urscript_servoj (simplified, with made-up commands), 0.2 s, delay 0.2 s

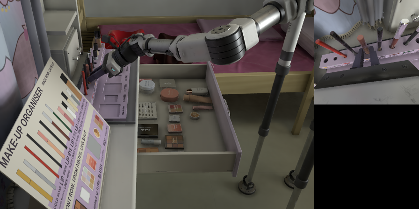R joints -35 80 109 95 161 51 96, 909 -146 199, 81 -13 -58, -17 -98 -2, 18. Torso joints 668. Base. Camera 884 899 804, -17 -80 -58, -98 20 2
servoj([-0.6073, 1.3962, 1.9061, 1.6593, 2.8107, 0.8930, 1.6757])
rq_move(213)
set_torso([0.668])
set_base([0.000, 0.000, 0.0000])

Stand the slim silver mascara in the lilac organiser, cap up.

servoj([-0.7572, 1.4751, 1.9035, 1.9114, 2.7029, 0.9819, 1.7021])
set_torso([0.665])
